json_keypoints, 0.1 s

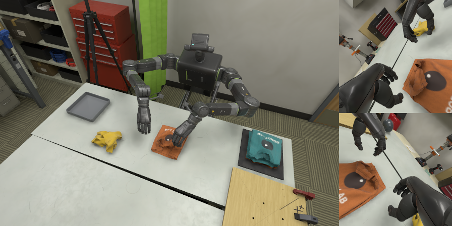R 670 -121 118, 4 -1 -100, 86 50 4, 39, tips 16 22 123, 21 75 125, 4 77 125, -13 76 122, -28 77 109. L 675 84 115, 16 1 -99, -83 54 -13, 40, tips 15 -21 124, 21 -75 125, 4 -77 125, -13 -74 122, -28 -76 109. Base. Camera 1294 264 1026, -63 -25 -73, -39 92 2
{"right": {"points": [665.1, -120.7, 238.1, 644.9, -136.4, 117.2, 696.1, -106.5, 119.3], "thumb": [15.7, 21.9, 123.3], "index": [21.0, 75.1, 124.9], "middle": [4.2, 77.3, 124.9], "ring": [-12.6, 75.8, 122.0], "little": [-27.7, 76.7, 109.0]}, "left": {"points": [656.4, 83.2, 233.6, 650.2, 100.2, 111.3, 700.0, 67.8, 119.0], "thumb": [15.3, -21.1, 123.8], "index": [20.9, -75.1, 125.2], "middle": [3.9, -76.8, 125.1], "ring": [-12.6, -73.9, 121.9], "little": [-27.7, -75.7, 109.3]}, "base": [0.0, 0.0, 0.000]}

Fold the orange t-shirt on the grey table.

{"right": {"points": [658.5, -99.4, 234.7, 645.0, -114.4, 113.0, 693.7, -84.7, 117.4], "thumb": [15.3, 21.1, 123.9], "index": [21.0, 72.1, 124.9], "middle": [4.2, 74.1, 125.4], "ring": [-12.6, 73.2, 122.0], "little": [-27.6, 74.7, 109.0]}, "left": {"points": [630.0, 76.3, 226.3, 639.8, 91.6, 104.8, 682.2, 62.3, 116.0], "thumb": [15.2, -22.3, 124.4], "index": [20.9, -70.1, 125.1], "middle": [3.9, -71.8, 125.1], "ring": [-12.6, -71.3, 121.9], "little": [-27.7, -72.4, 109.2]}, "base": [-0.1, 0.0, 0.000]}
